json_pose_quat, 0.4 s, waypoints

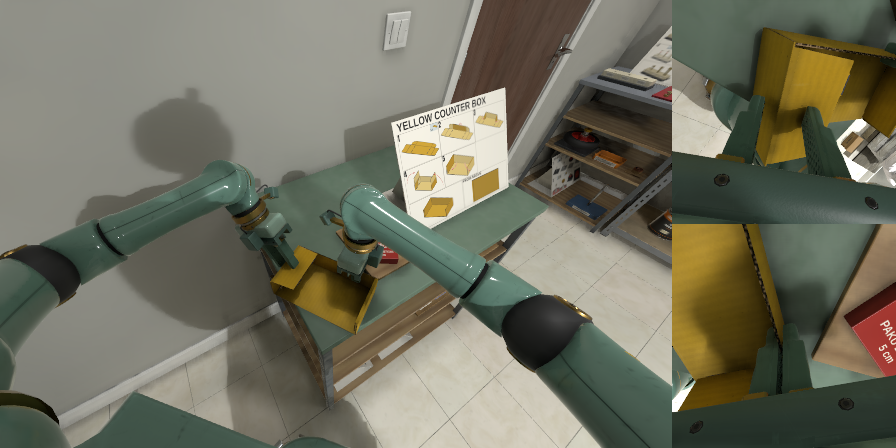R 463 63 32, 0 -1 -100, 98 -19 0, 1. L 437 221 59, -9 -45 -89, -18 -87 46, 34. Base. Head 16 47. Camera 146 22 541, 66 19 -73, 28 -96 0
{"right": {"position": [0.463, 0.063, 0.032], "rotation": [0.004, 0.772, 0.636, -0.004], "gripper": 0.001}, "left": {"position": [0.437, 0.221, 0.059], "rotation": [0.236, 0.967, -0.097, -0.024], "gripper": 0.034}, "base": [0.000, 0.000, 0.000], "head": [0.279, 0.821]}

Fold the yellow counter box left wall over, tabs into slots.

{"right": {"position": [0.463, 0.062, 0.027], "rotation": [-0.003, 0.774, 0.633, 0.005], "gripper": 0.000}, "left": {"position": [0.439, 0.222, 0.039], "rotation": [0.081, 0.992, -0.100, -0.008]}, "head": [0.281, 0.821]}
